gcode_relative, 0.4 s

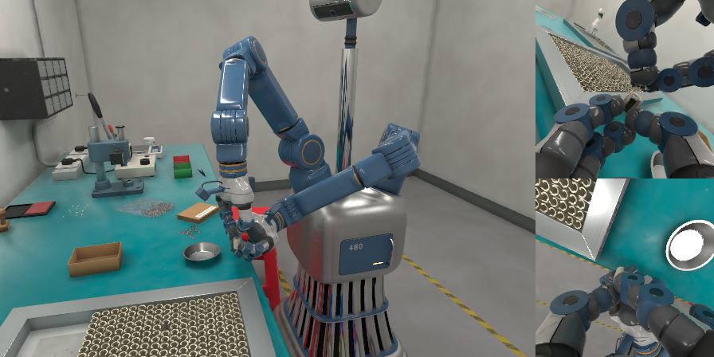R 357 -443 131, 5 2 -100, -94 -34 -5, 34, tips 0 -16 113, 16 -2 114, -15 83 108. L 358 -441 77, 64 -77 -5, -61 -54 58, 0, tips 0 12 109, 16 -9 112, -16 0 106. Camera 1087 -560 486, -92 24 -32, 25 97 -1

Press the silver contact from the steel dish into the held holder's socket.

T1 G91 G1 X0.9 Y-0.3 Z-6.3 A0.0 B0.0 C0.0 S32.5
